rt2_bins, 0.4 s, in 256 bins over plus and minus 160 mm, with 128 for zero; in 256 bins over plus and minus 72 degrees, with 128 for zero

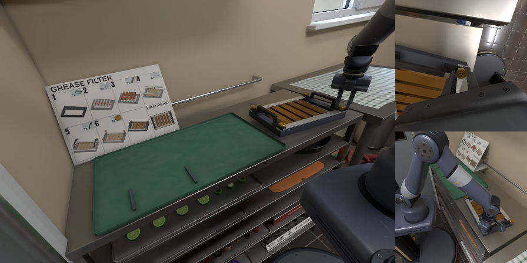R 462 -216 54, 0 0 -100, -75 -66 0, 24. Base. Camera -127 449 417, 85 -9 -52, -17 -98 -10

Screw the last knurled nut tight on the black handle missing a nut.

0 128 128 128 128 128 43 226 128 128 128
